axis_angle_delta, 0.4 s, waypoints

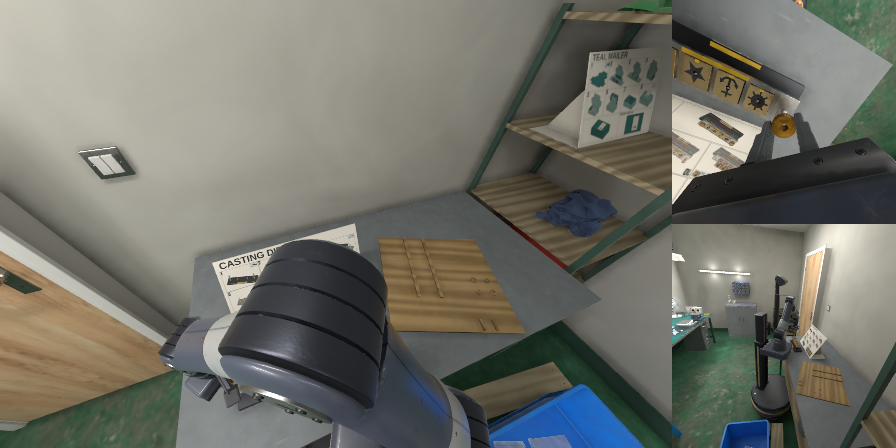R 105 425 134, 0 0 -100, -95 32 0, 31. Base. Head 9 45. Camera 20 168 765, 70 11 -71, 16 -99 0

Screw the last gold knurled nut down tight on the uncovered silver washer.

position: -0.1 0.3 -1.0; rotation: 0.53 0.32 -0.79 0.4; gripper: 0.0
base: 0.0 0.0 0.0
